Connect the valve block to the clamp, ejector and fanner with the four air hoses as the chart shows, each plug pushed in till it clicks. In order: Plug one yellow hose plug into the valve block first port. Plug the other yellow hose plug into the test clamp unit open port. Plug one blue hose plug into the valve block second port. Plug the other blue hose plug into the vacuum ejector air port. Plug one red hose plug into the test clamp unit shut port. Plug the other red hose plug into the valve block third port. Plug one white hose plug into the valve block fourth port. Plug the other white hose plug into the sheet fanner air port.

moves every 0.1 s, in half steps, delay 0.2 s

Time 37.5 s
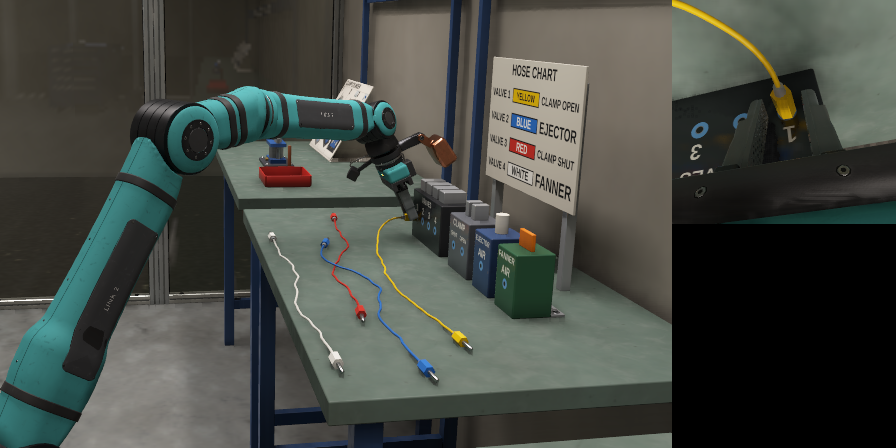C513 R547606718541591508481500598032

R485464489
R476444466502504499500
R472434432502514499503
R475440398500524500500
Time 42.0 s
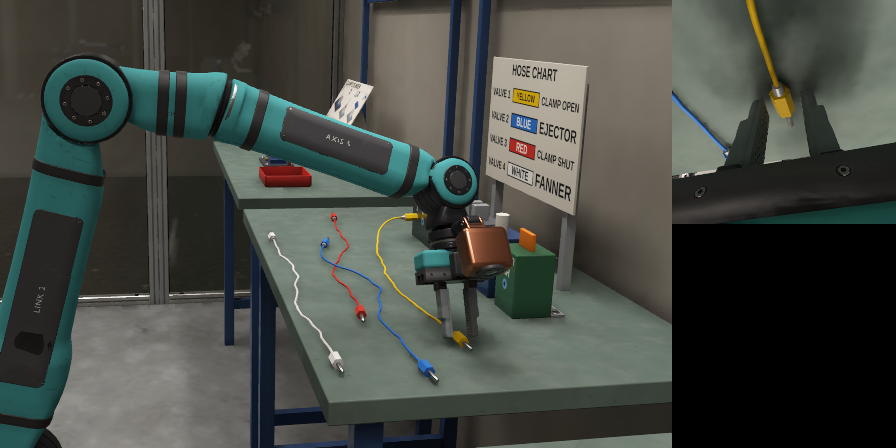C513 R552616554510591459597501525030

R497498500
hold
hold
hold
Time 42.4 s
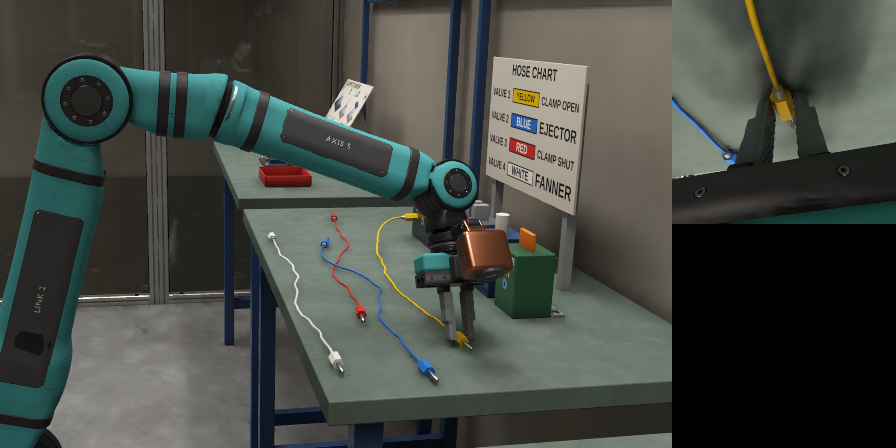C513 R552617554510591459597501525016

hold
R500478503500488500500
R499458508500476500500
R495434528500464500500
R491424550500456497500
R486424578500450497500
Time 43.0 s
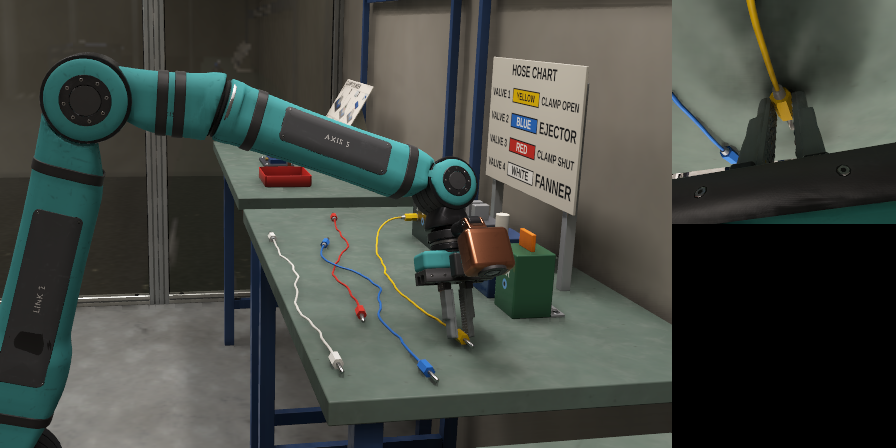C513 R552615554512591459595501530016

R484432599500448497500
R481444611500446500500
R479456620500446500500
R478466625502446499500
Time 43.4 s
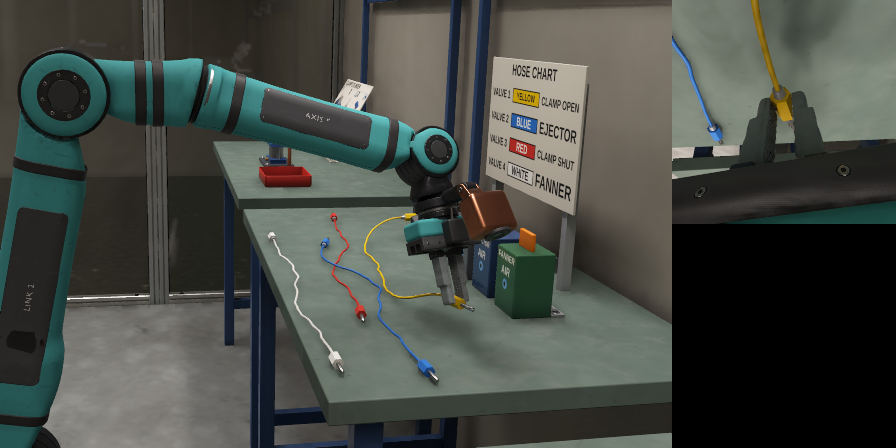C513 R550602567524590464583500556016

R479474630502446499500
R480480631502448499500
R483486632503448500500
R483492632503448500500
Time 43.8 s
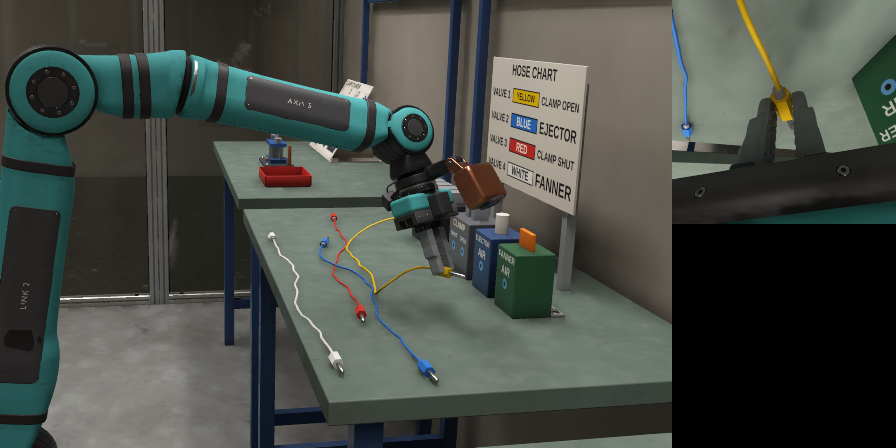C513 R548598584532590471566501575016

R486496632503446500500
R487502634502446499500
R490506635502446499500
R494514634502446499500
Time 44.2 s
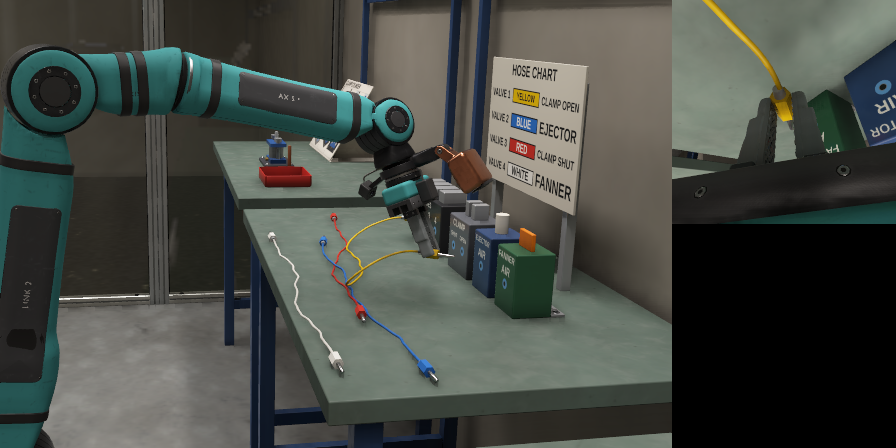C513 R545596604538590481542501591016

R500520632503446500500
R510530622503446500500
R518538609503448500500
R526540582503452500500
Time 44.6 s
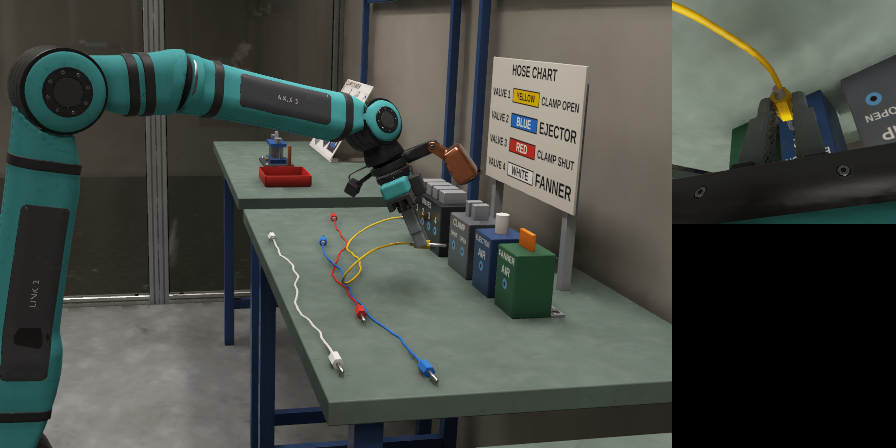C513 R544599628543590495510501599016

R529536555502458499500
R524524530502472499500
hold
hold
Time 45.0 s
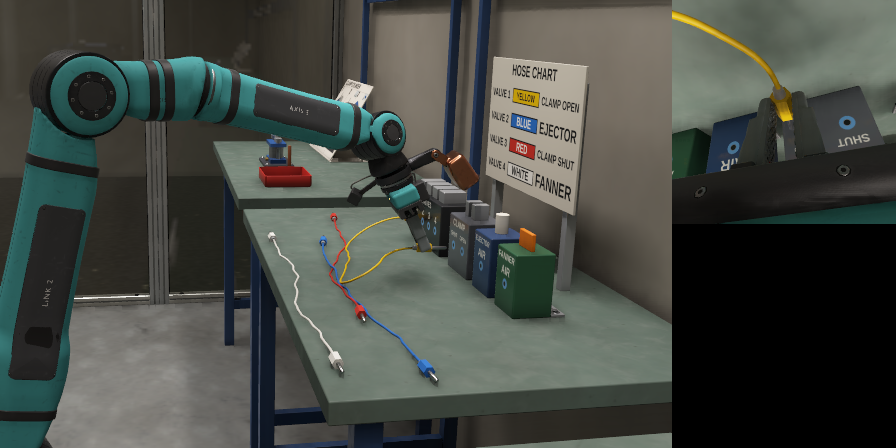C513 R547604640542590505487501599016

hold
hold
R507498495501500502500
R515498494
R527498496501498502500
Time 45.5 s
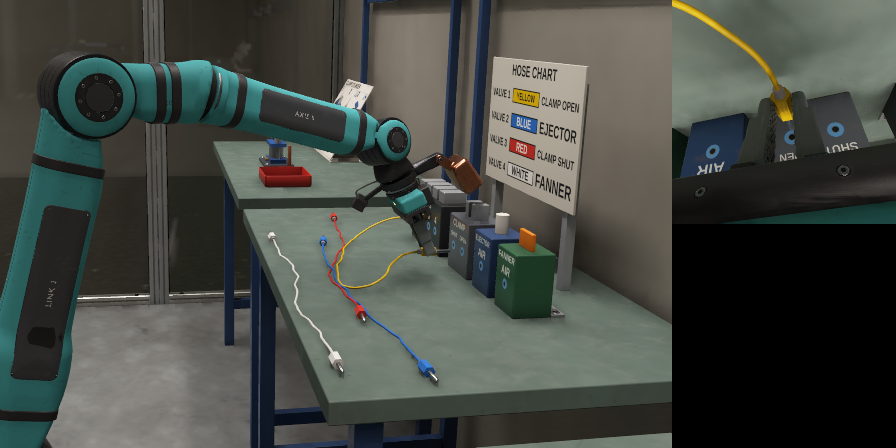C513 R549606642542590508481500598016

R532498500
R534498503
R536498506
R539498507
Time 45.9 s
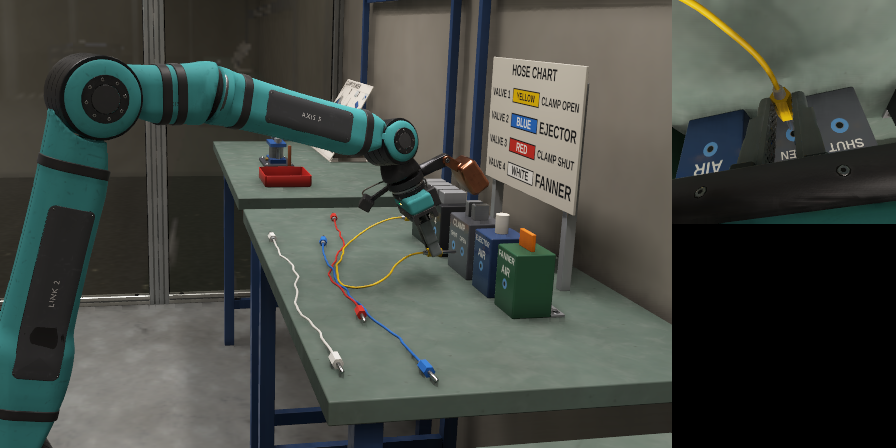C513 R553606642541591509480500598016

R539496507
R542498507
R536498506
R528498505
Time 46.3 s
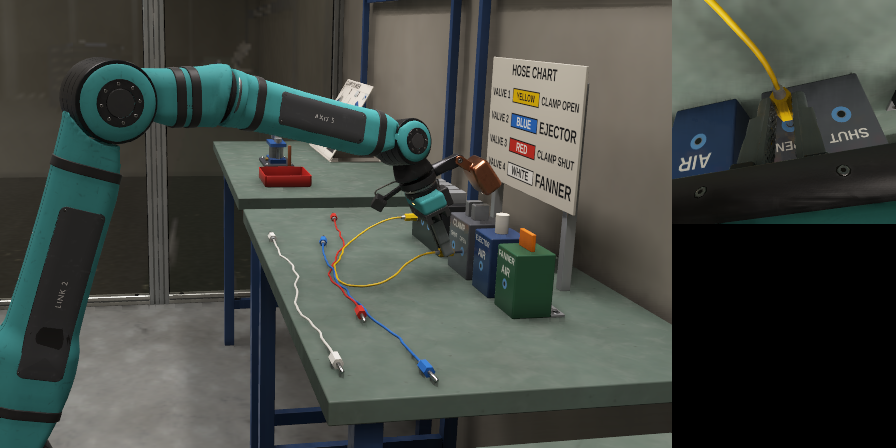C513 R558606643541591509480500598016

hold
hold
hold
R502498499
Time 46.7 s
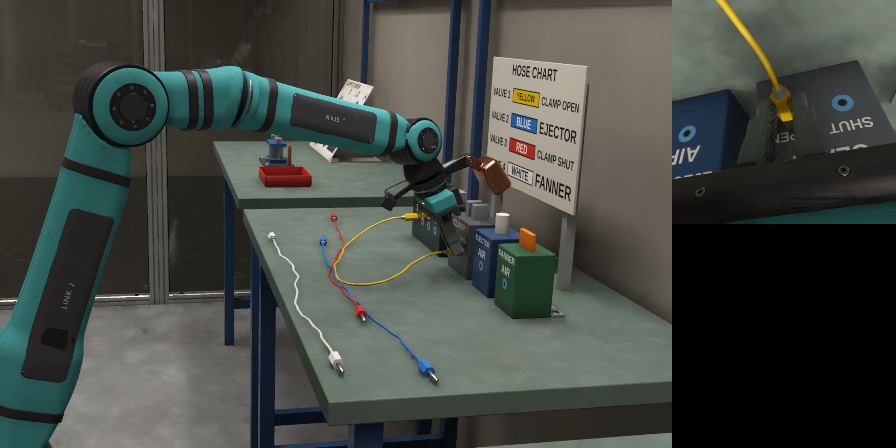C513 R562606644540591508480500598016

R496498498
hold
hold
hold
R496498498500500500516
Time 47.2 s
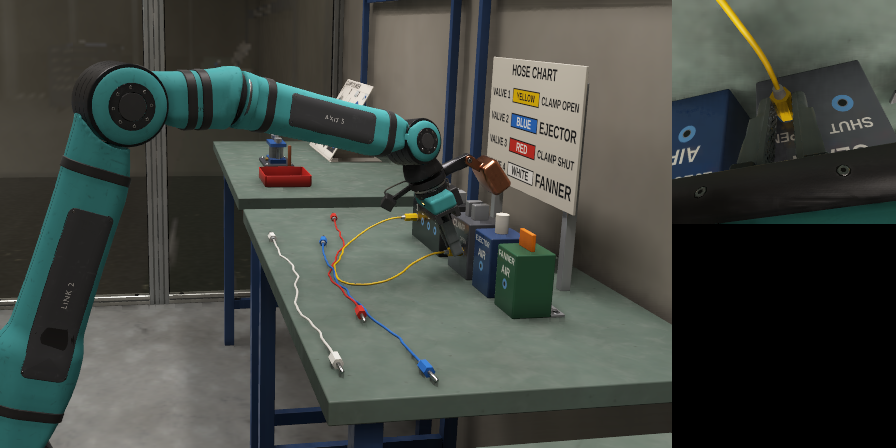C513 R562606644541591509480500598016

hold
hold
hold
R496492498
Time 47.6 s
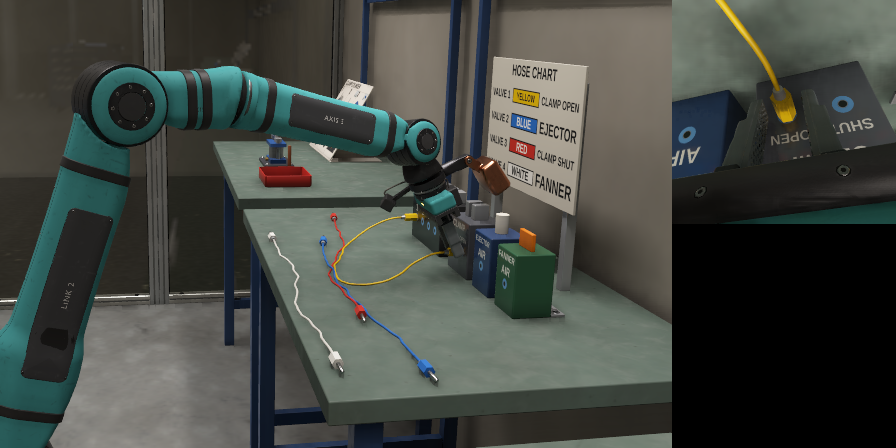C513 R562606644541591509480500598032

R490480497
R483464497500498500503
R466448504500490500500
R450438513500478500500
R431440527502464499500
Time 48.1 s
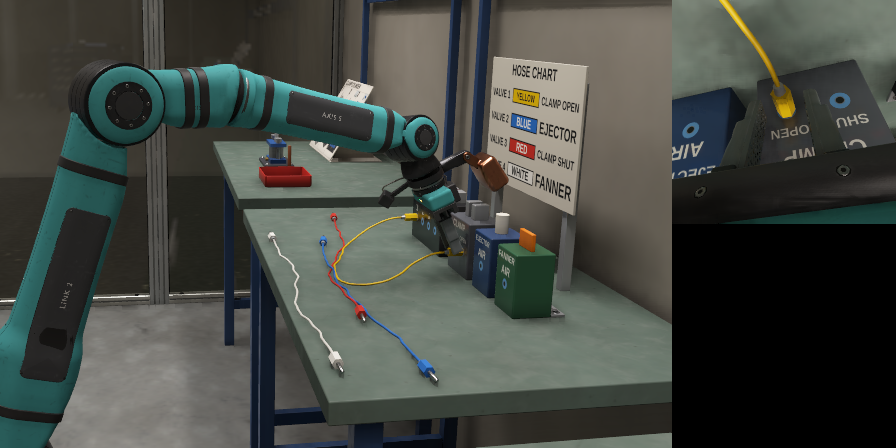C513 R560603644541591509479500598035

R417450541502454499500
R408468553500450500500
R404480562500448500503
R406492568500446500500
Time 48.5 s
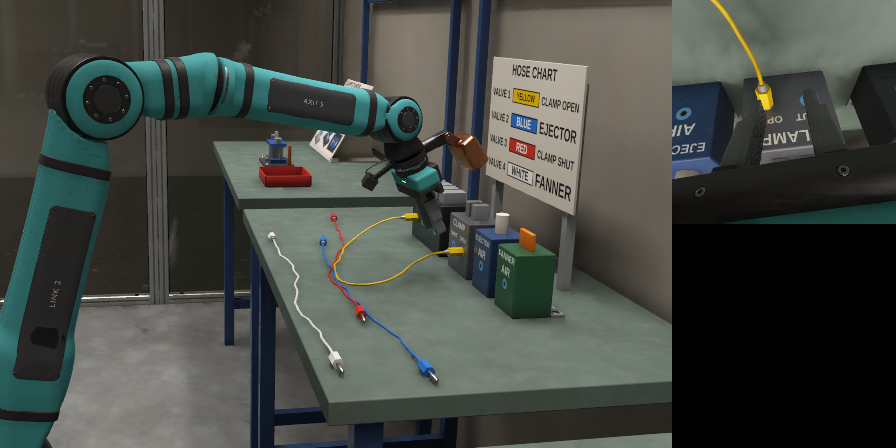C513 R550595648539591516462500592035

R406500571501446502500
R407508573501446502500
R406512576501446502500
R409516576501446502500
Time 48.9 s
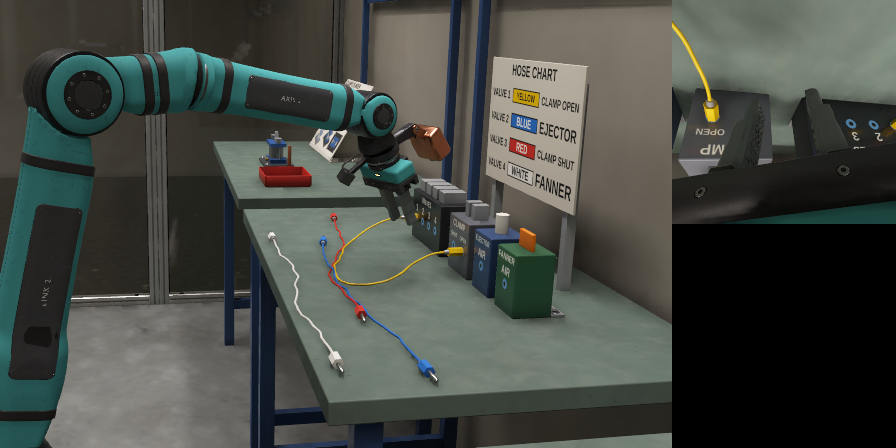C513 R534595660532591527434500575038

R410520578501446502500
R412524577501446502500
R412526577501446502500
R414528575501446502500
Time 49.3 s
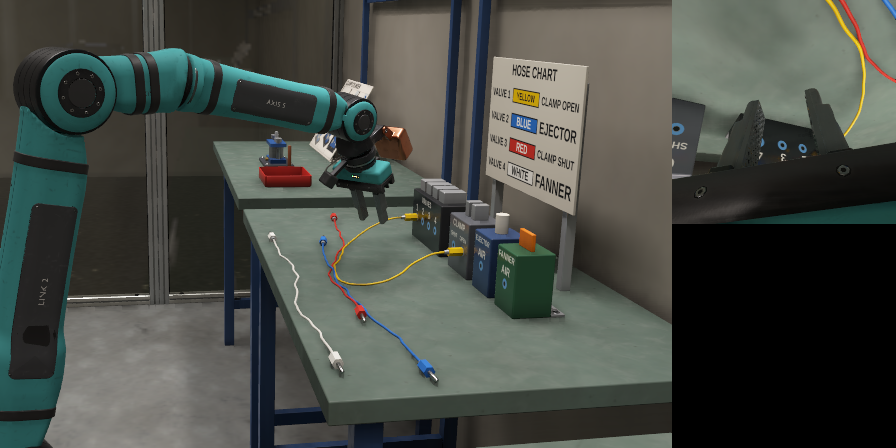C513 R520598672522591535415500553038

R415530577501446502500
R421530572501448502500
R425528567501448502500
R437524557501452502500
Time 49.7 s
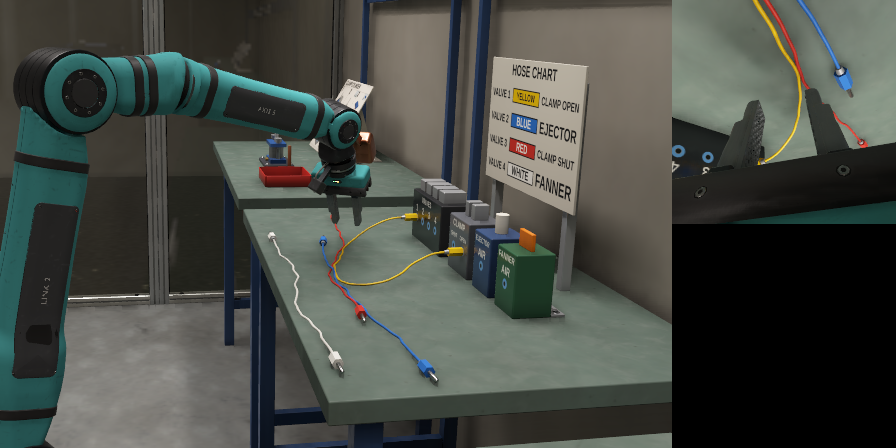C513 R508602682513591539405500530038

R448520544501458502500
R468512527503470500500
hold
hold
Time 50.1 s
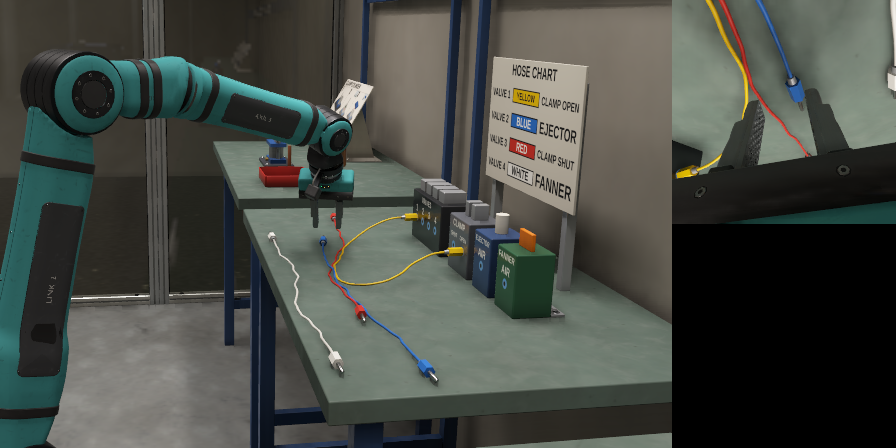C513 R498606692501591542400500503038

R496498501
hold
hold
hold
R499510513
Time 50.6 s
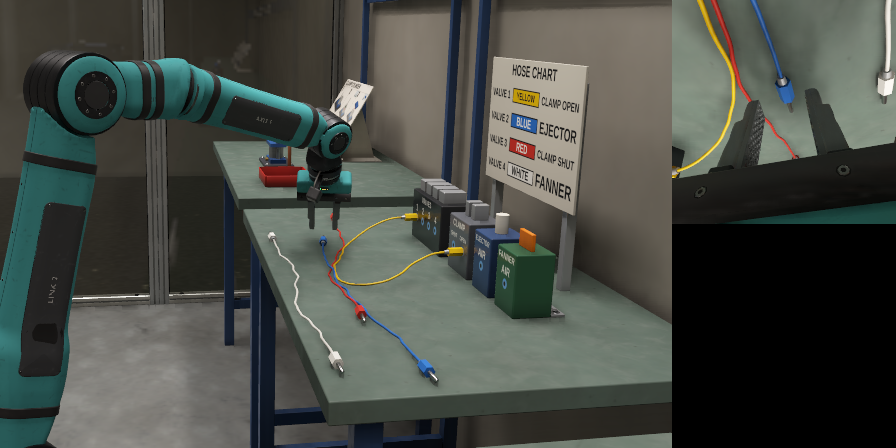C513 R498607692500591542400500500038

R498524526
R500538534
R499544533499502498492
R500540524
R498534518
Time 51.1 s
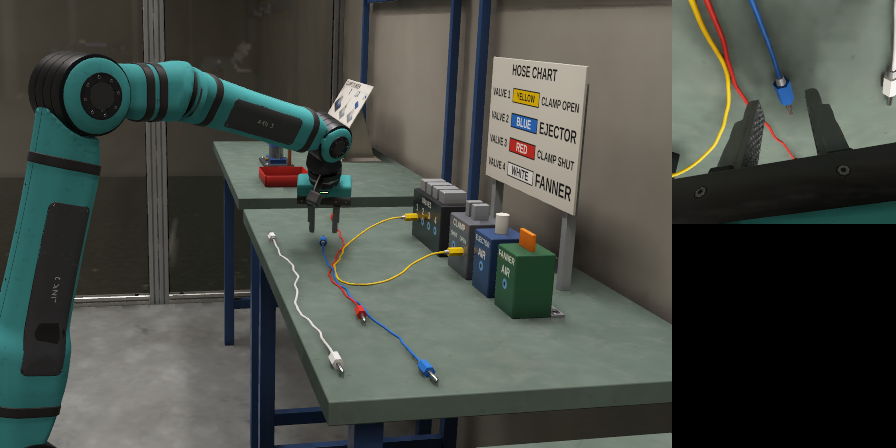C513 R498610695500591542400500500038

R497522510500500500500
hold
R497502500
R499498498500500500470
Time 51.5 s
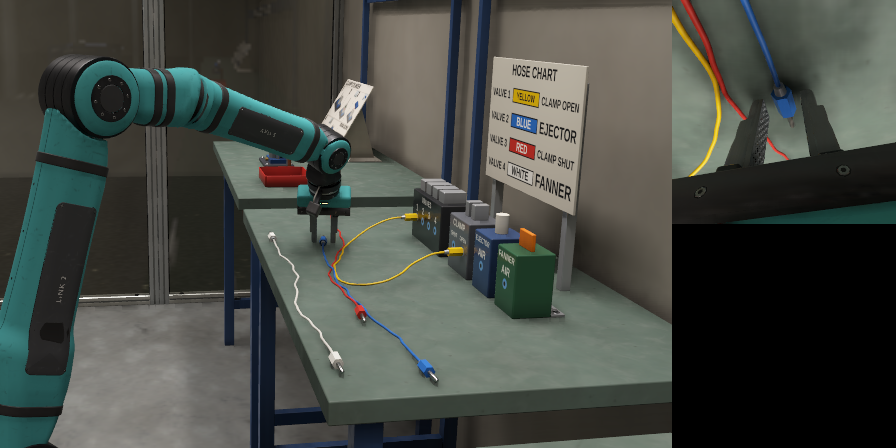C513 R498616699500591542400500501030

hold
hold
hold
hold
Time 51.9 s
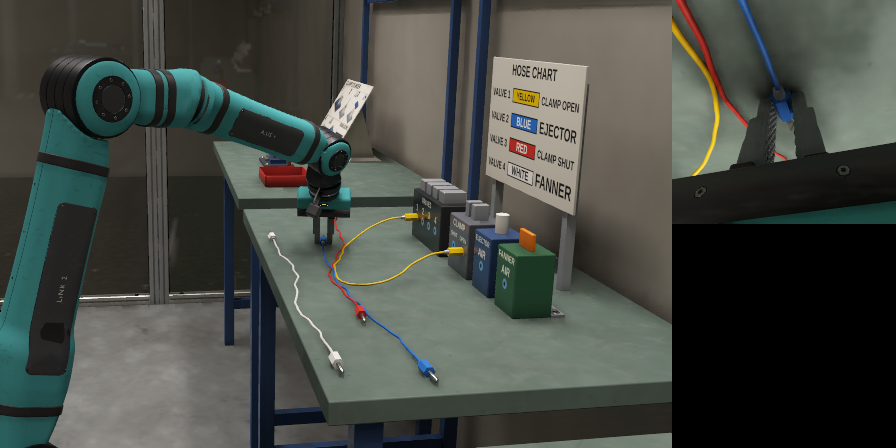C513 R498617699500591542400500501016

hold
R499486498502510499500
R502474499502522499500
R504458499502536499500
R507446500500546500500
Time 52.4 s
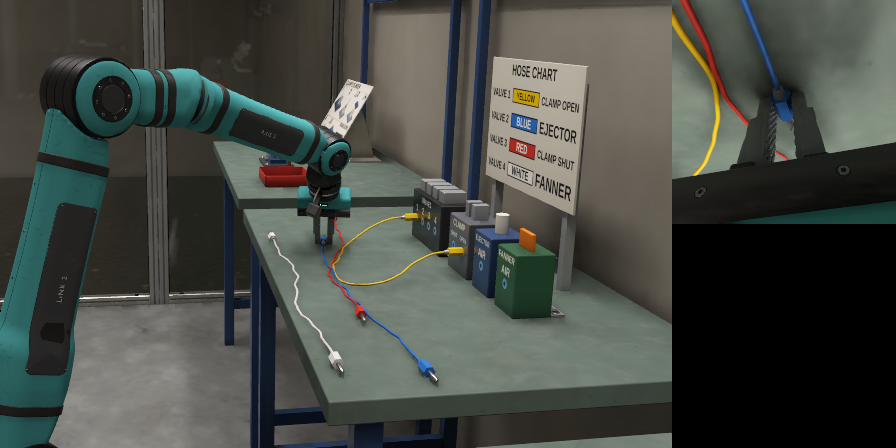C513 R498616699501591542400500503016

R514436500500550500500
R521430502502552499500
R534428503502552499500
R545432508500554497500
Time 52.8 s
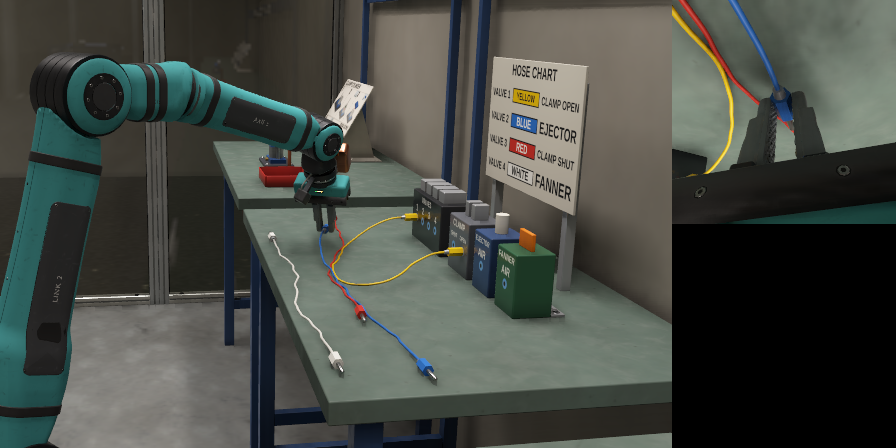C513 R500607699512591540405500530016

R559440510500554497500
R570454512499554498500
R577472512500552500500
R581488514502552499500
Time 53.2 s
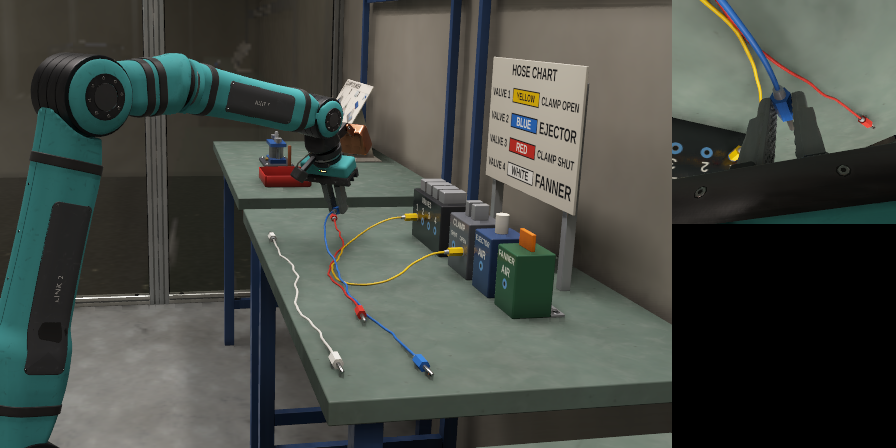C513 R507599701522591536415500553016

R582504513500554497500
R580516512500554497500
R576524510500554497500
R569530508500552497500
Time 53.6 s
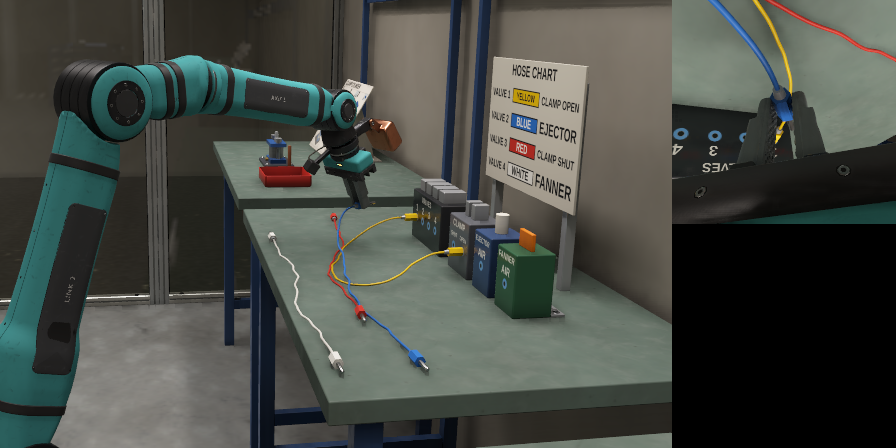C513 R520597703531591528434500575016

R561532506499552498500
R551530503499552498500
R540526501499548498500
R530522501499542498500
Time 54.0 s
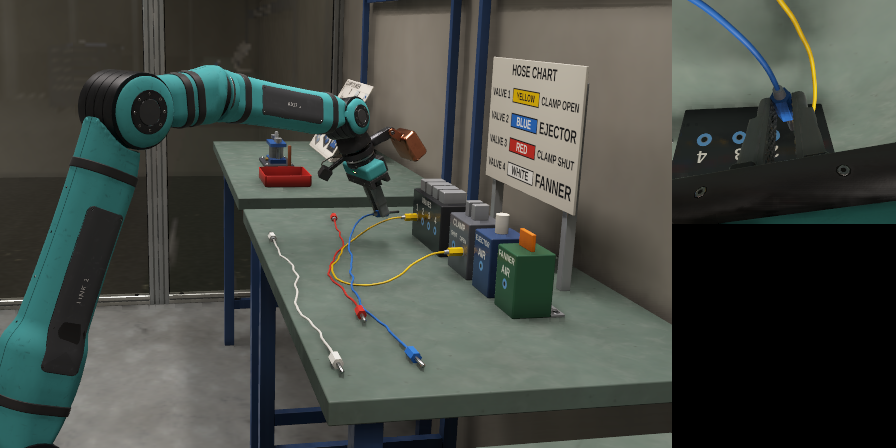C513 R532603705539590517461500592016

R517512500500528497500
hold
hold
R499496498500502500500
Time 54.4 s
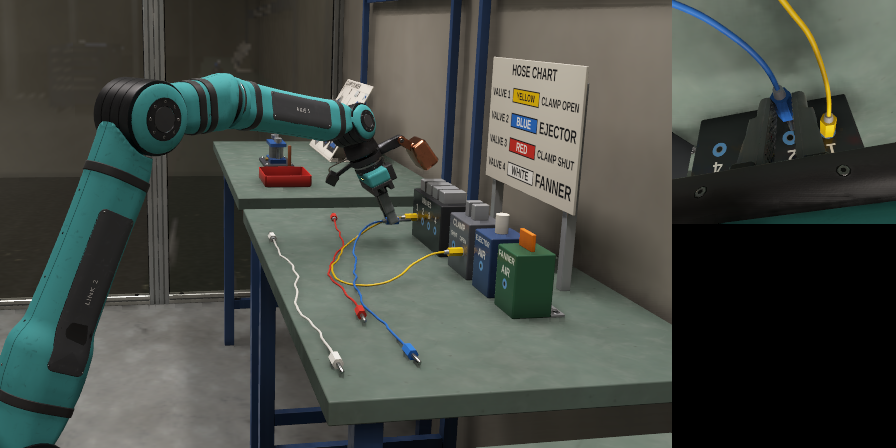C513 R536606705542590509479500598016

hold
hold
R508496494500502503500
R517496493
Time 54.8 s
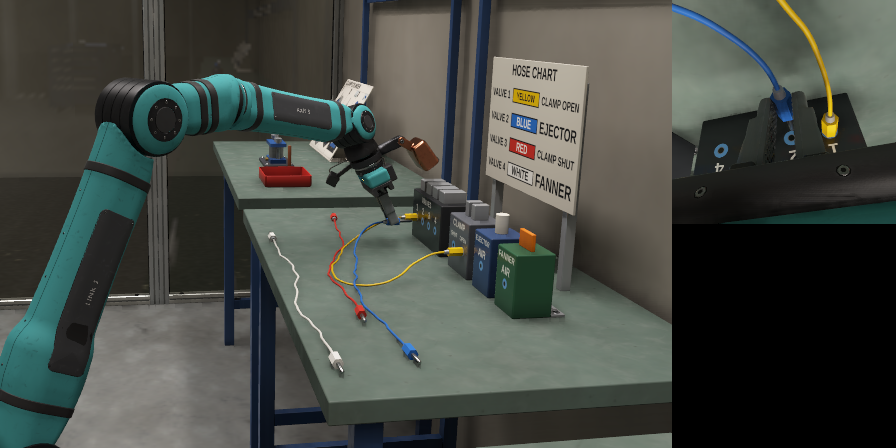C513 R536606705542590508480500598016

R525496494501502504500
R532496500
R534496503
R538496505
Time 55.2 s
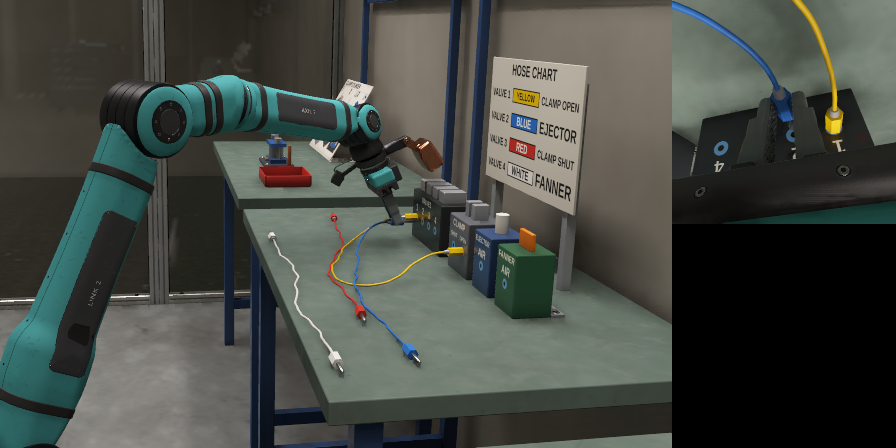C513 R539606705541591508481500598016

R541498506
R541496506
R539498507
R536498506
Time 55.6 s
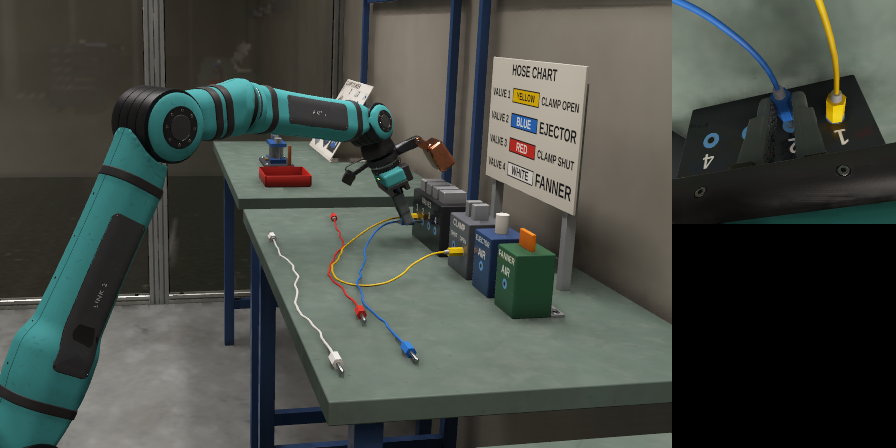C513 R546606706540591508481500598016

R528498505500500497500
hold
hold
hold
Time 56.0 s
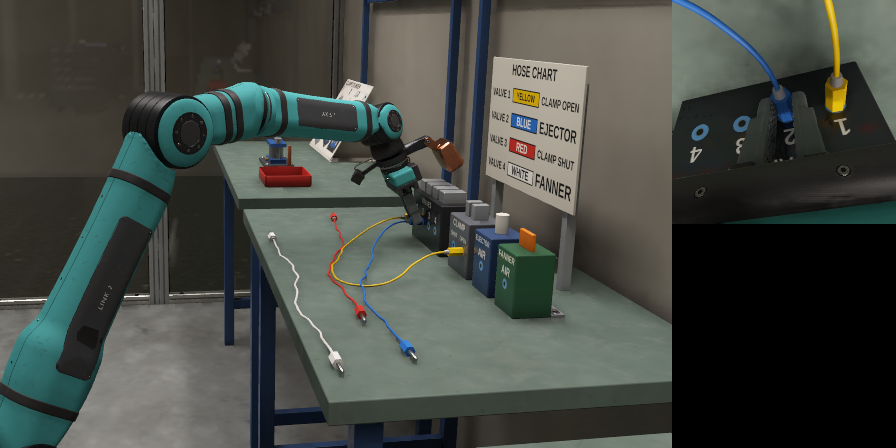C513 R549606707540591508481500598016

R502496499
R497496500
R496496498
hold
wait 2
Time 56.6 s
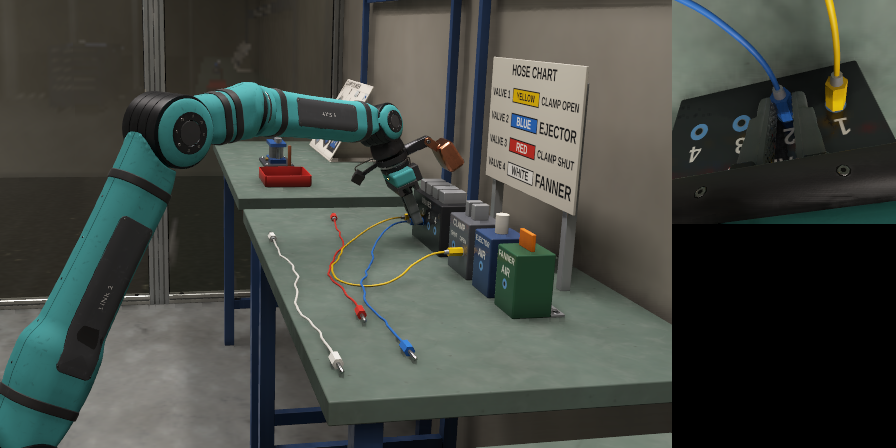C513 R549606707540591508481500598016

R498496497500500500516
hold
hold
hold
R492484496
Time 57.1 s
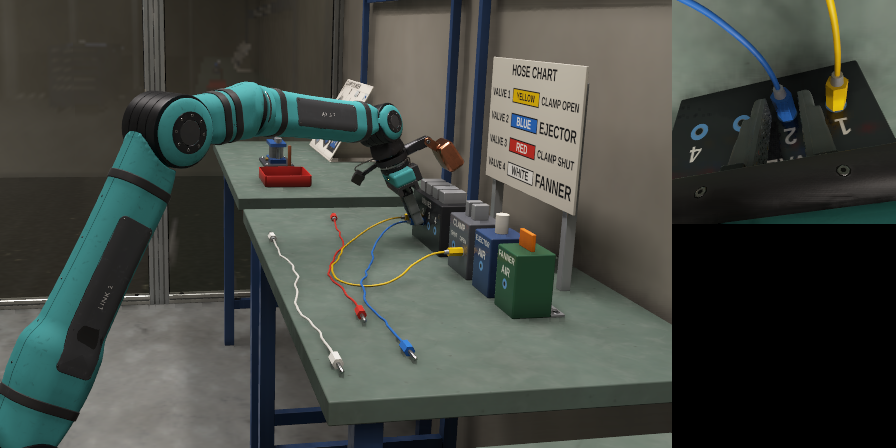C513 R549606707540591508481500598032

R483464490
R473444468500506497500
R464434435500514497503
R461438400500524500500
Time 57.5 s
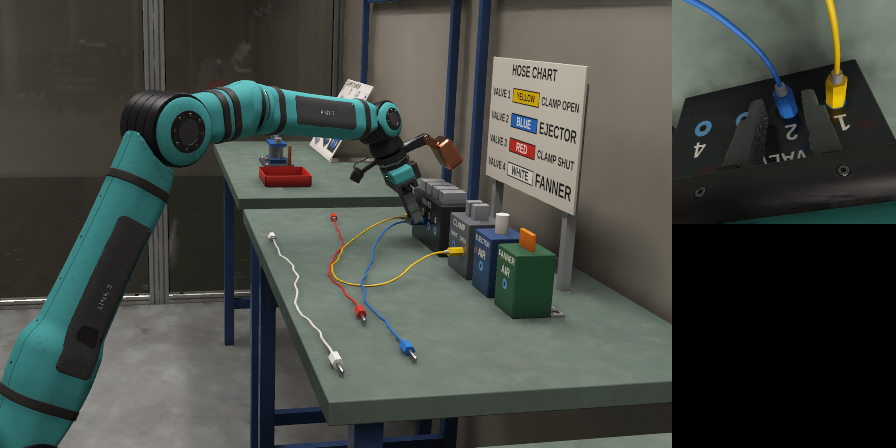C513 R548604706540591508481500598032

R463454374500534500500
R468468361500540500500
R471480354500542500500
R475488349500542500500
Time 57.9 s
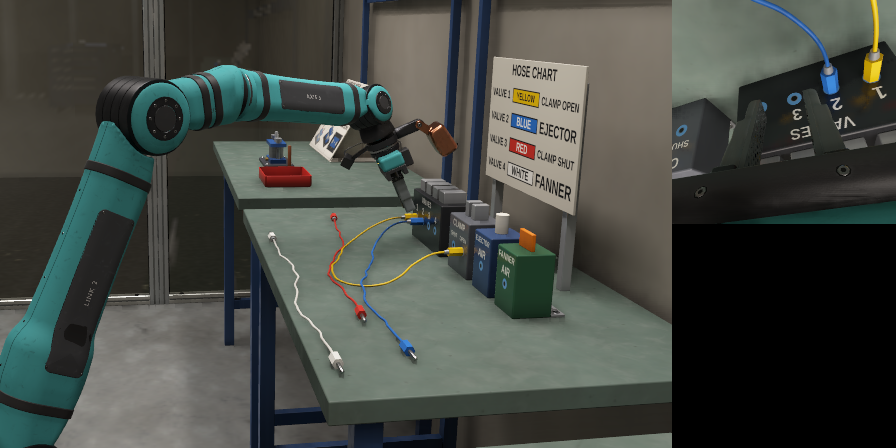C513 R543595691542591503494499600035

R478494347498542501500
R479498346498542501503
R481502347498544501500
R481504347497544500500
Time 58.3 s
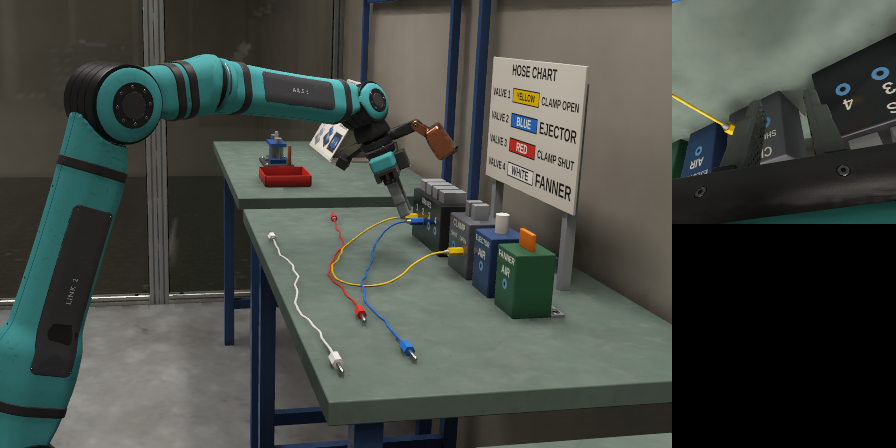C513 R539594665541591493519499598038

R481506347497544500500
R483508348497542500500
R483508348500542500500
R483510348500542500500
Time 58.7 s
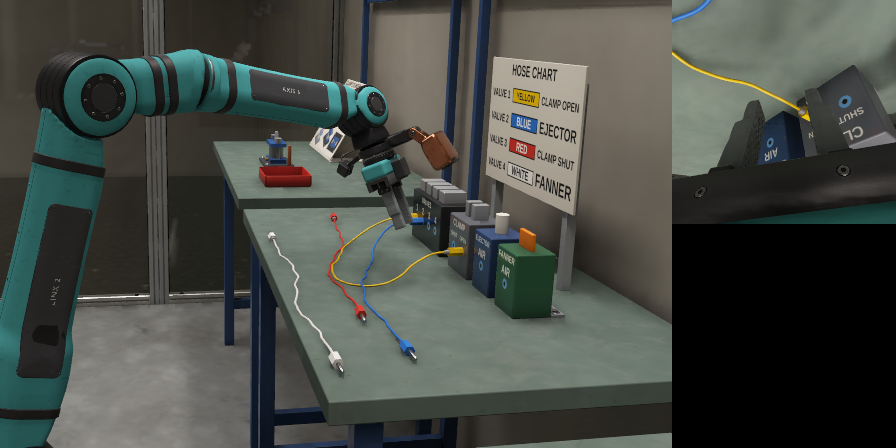C513 R537595641538591483541500591038

R483510348500544500500
R485512347498544501500
R485514347498544501500
R486514348498542501500
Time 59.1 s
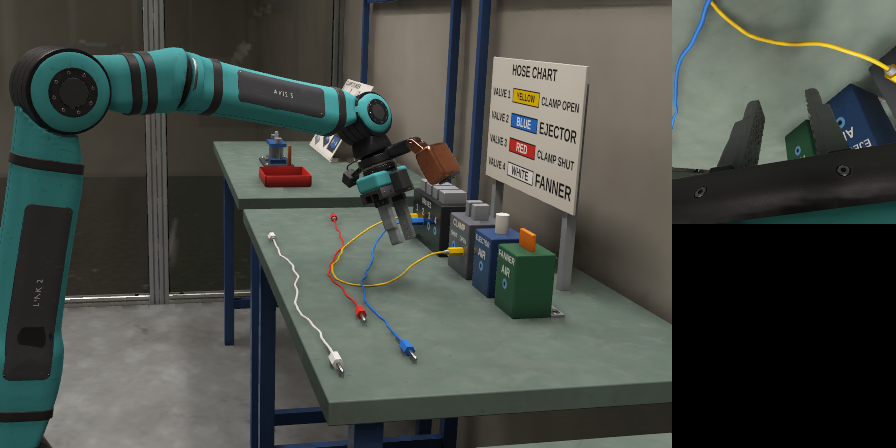C513 R535597621534591477559499581038

R486516348497542500500
R485516349497542500500
R485518349497544500500
R485518349500544500500
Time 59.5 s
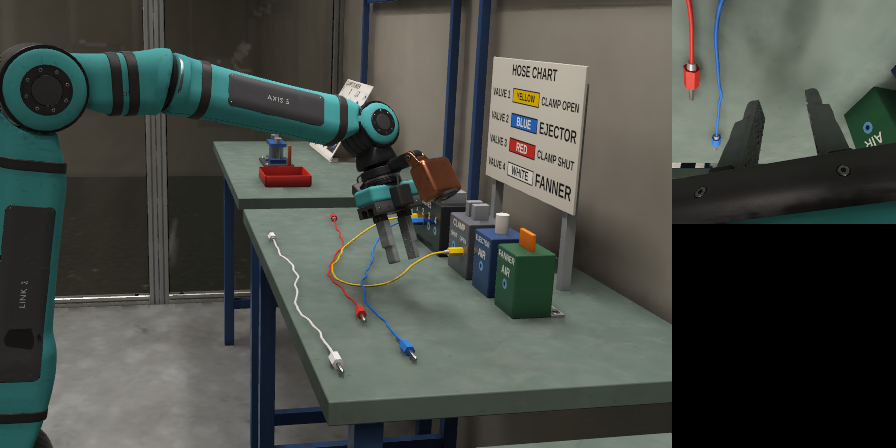C513 R533600595527591468578499563038

R486518348500544500500
R486520351498542501500
R486520356498542501500
R486520368498540501500
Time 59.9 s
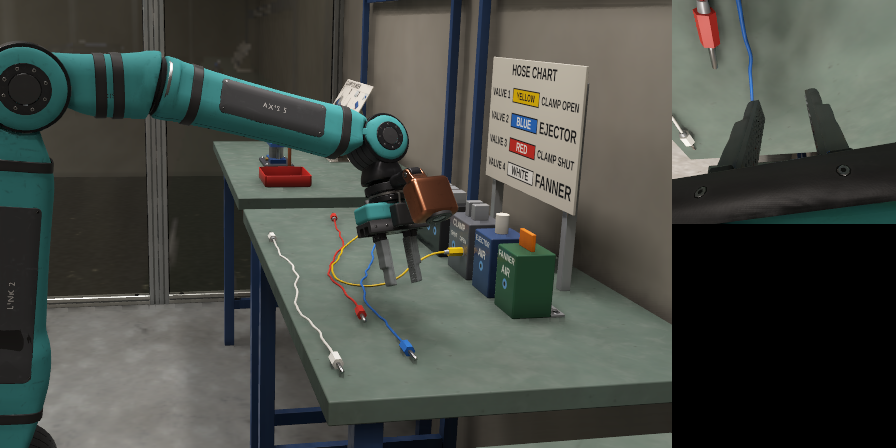C513 R532602574520591464589499546038

R487516387498538501500
R488512418497530500500
R493508451
hold
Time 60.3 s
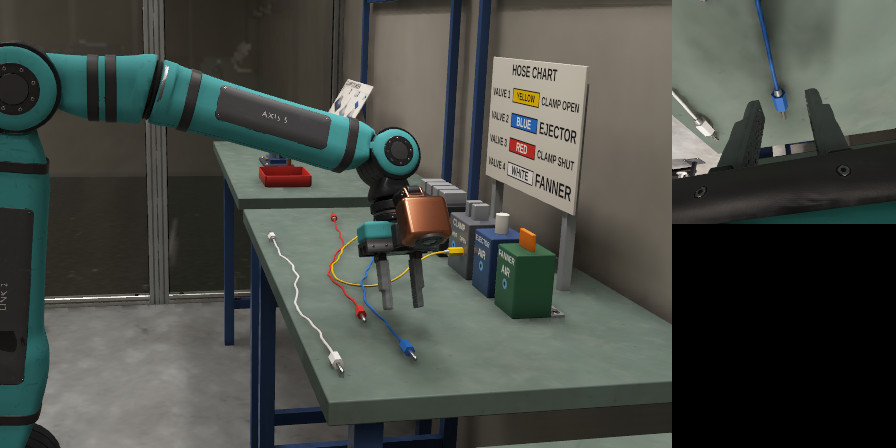C513 R530606553510591460597500524038

hold
hold
R499496498500500500500
hold
R501504492
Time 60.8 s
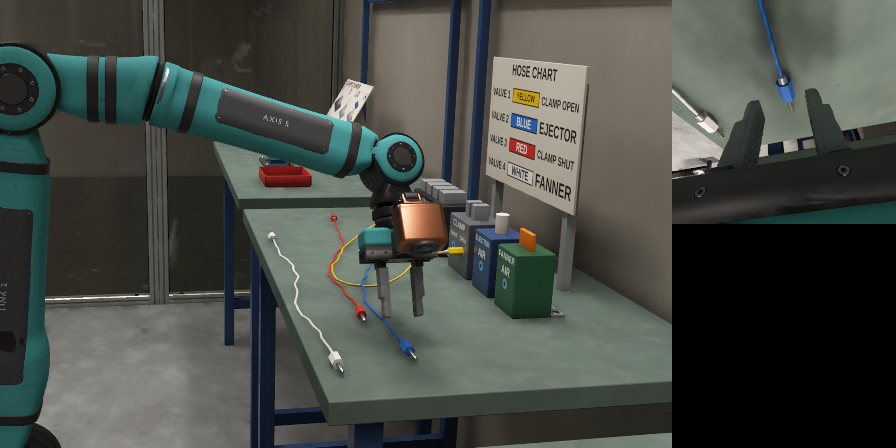C513 R529607550509591459598500520038

R502518479
R505532469
R506542464
R505544469500500500492
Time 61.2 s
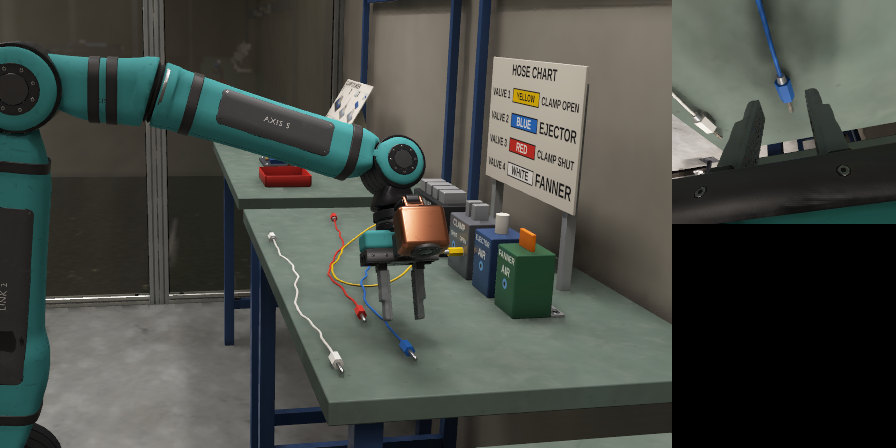C513 R530608548509591459598500521038

R503540476
R500530486
R499516491
hold
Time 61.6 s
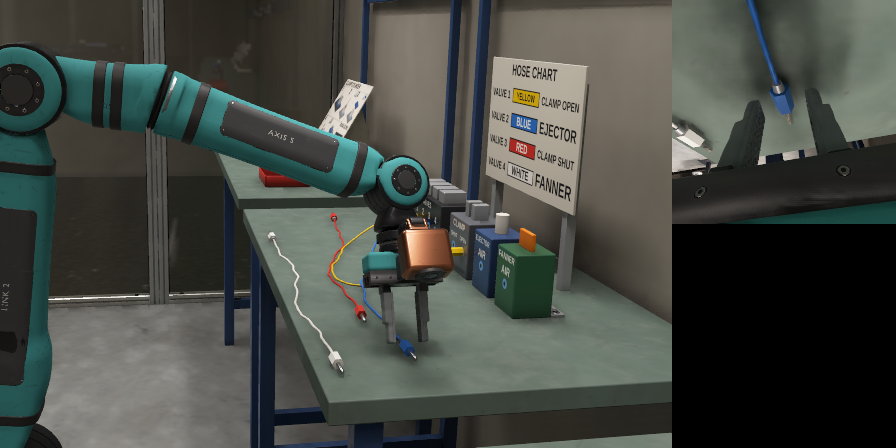C513 R531616544509591459598500521038

hold
R497498500500500500470
hold
hold
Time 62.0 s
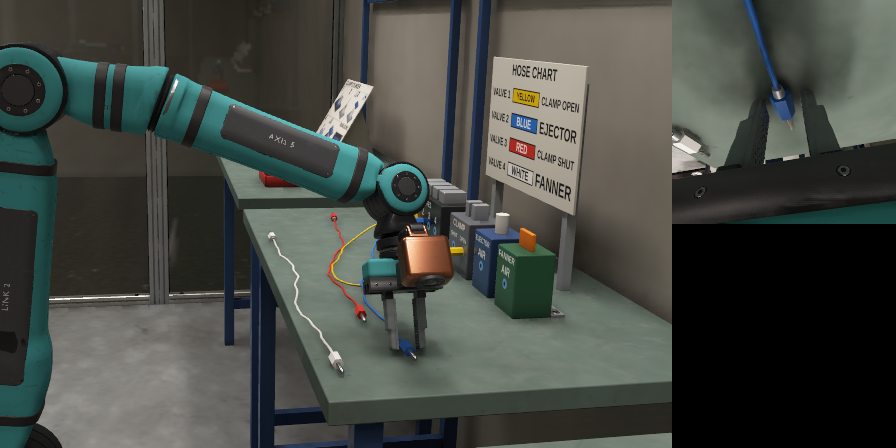C513 R531617543509591459598500521016

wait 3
R501484502500488500500
R502468506500478500500
R504448517500464500500
R506434530500458500500
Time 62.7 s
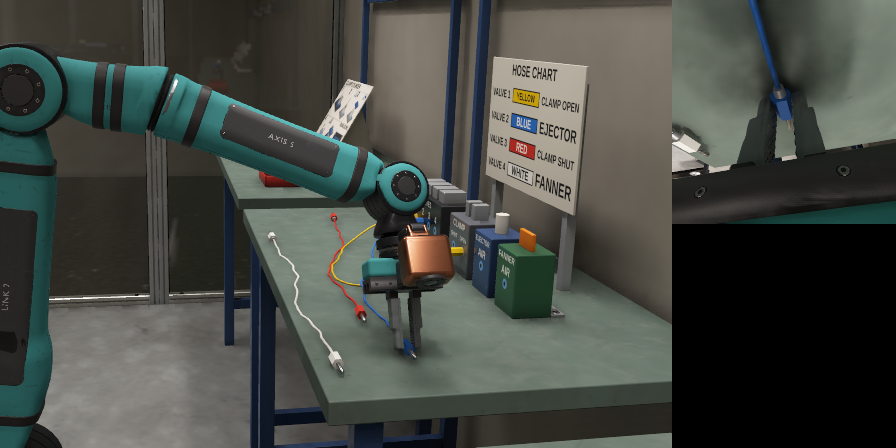C513 R531615544510591459597500525016

R507430549499452498500
R511432568500450497500
R513440584500450497500
R514448593502450499500
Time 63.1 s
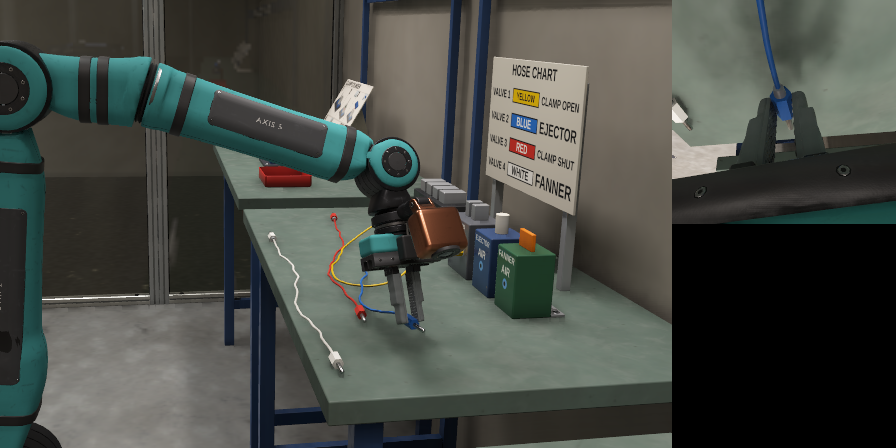C513 R532607548518591462590501544016

R517458601500450500500
R519468604500450500500
R519476607502450499500
R522482607502450499500
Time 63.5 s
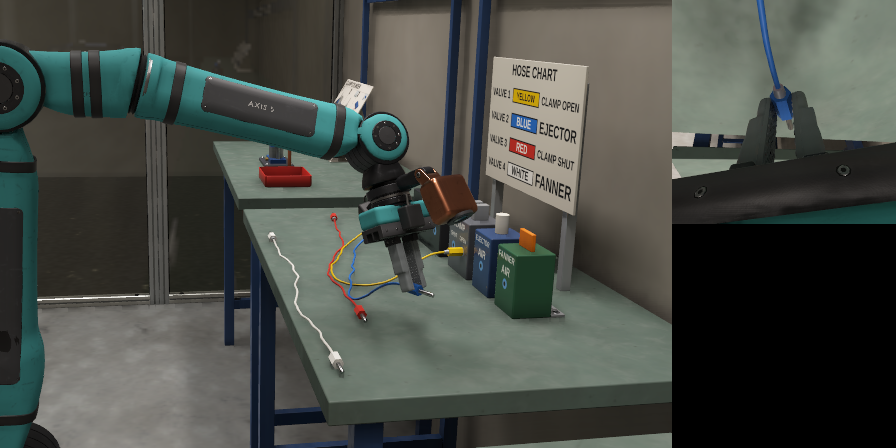C513 R535598565529590469572501569016

R522488607502450499500
R523494609502450499500
R524498608502450499500
R527502608502450499500
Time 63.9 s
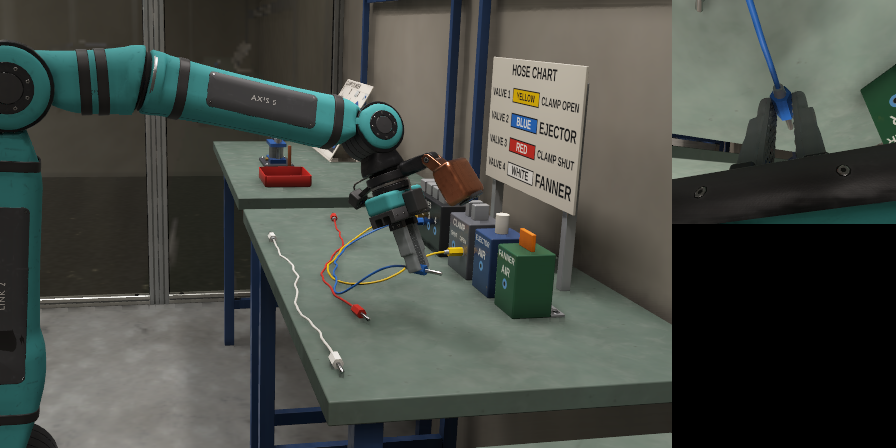C513 R539596582536590478551501586016

R529508607503448500500
R532514605503448500500
R535520602502450499500
R539524597502450499500
